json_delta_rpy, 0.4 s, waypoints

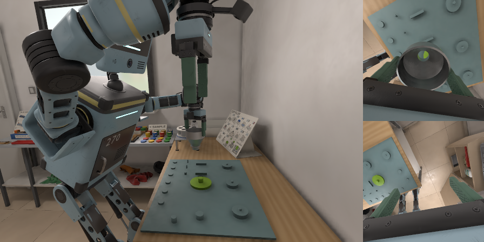R 569 -348 493, 0 0 -100, 0 -100 0, 110. L 439 183 258, 1 0 -100, 90 -44 0, 98. Base. Camera 644 -705 517, -29 93 -21, 96 29 -4

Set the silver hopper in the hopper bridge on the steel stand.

{"right": {"position": {"x": -0.2, "y": 0.0, "z": 0.3}}, "left": {"position": {"x": -33.7, "y": 138.0, "z": 25.6}, "rotation": {"roll": 0.3, "pitch": 0.2, "yaw": 5.0}, "grip": 0.80}}
